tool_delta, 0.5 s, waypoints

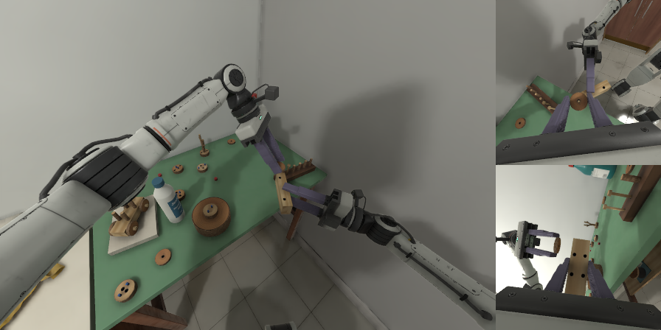R 118 415 319, -89 0 46, 0 100 0, 43. L 91 337 368, 52 84 -16, -30 0 -95, 43. Base. Head -6 43. Camera 1262, 0 68 73, 100 0 0

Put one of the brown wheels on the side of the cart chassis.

R500500500500500500490 L506503515496500508490 B500500500
